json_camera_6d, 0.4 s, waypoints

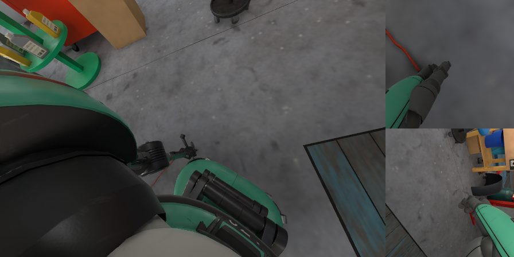R 446 6 -155, 79 27 55, -14 -80 59, 96, tips 15 -36 106, 21 130 107, 4 130 108, -13 131 104, -30 124 85. L 67 115 927, 82 -22 53, 46 -29 -84, 29, tips 56 -104 75, 27 -143 97, 6 -152 104, -19 -144 98, -39 -122 85. Base. Head 35 50. Camera 980, -28 -26 -92
{"right": {"position": [0.446, 0.006, -0.155], "rotation": [-0.596, 0.542, 0.592, -0.137, -0.795, 0.591], "gripper": 0.096, "thumb": [0.015, -0.036, 0.106], "index": [0.021, 0.130, 0.107], "middle": [0.004, 0.130, 0.108], "ring": [-0.013, 0.131, 0.104], "little": [-0.030, 0.124, 0.085]}, "left": {"position": [0.067, 0.115, 0.927], "rotation": [-0.335, -0.931, 0.143, 0.459, -0.294, -0.838], "gripper": 0.029, "thumb": [0.056, -0.104, 0.075], "index": [0.027, -0.143, 0.097], "middle": [0.006, -0.152, 0.104], "ring": [-0.019, -0.144, 0.098], "little": [-0.039, -0.122, 0.085]}, "base": [0.000, 0.000, 0.000], "head": [0.611, 0.871]}

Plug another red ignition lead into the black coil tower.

{"right": {"position": [0.446, 0.005, -0.155], "rotation": [-0.596, 0.542, 0.592, -0.137, -0.795, 0.591], "gripper": 0.096, "thumb": [0.015, -0.037, 0.106], "index": [0.021, 0.129, 0.107], "middle": [0.004, 0.130, 0.108], "ring": [-0.013, 0.131, 0.104], "little": [-0.031, 0.125, 0.083]}, "left": {"position": [0.069, 0.116, 0.922], "rotation": [-0.336, -0.931, 0.145, 0.452, -0.294, -0.842], "gripper": 0.028, "thumb": [0.055, -0.104, 0.074], "index": [0.027, -0.143, 0.097], "middle": [0.002, -0.153, 0.101], "ring": [-0.016, -0.145, 0.098], "little": [-0.039, -0.123, 0.085]}, "base": [0.000, 0.000, 0.000], "head": [0.609, 0.871]}
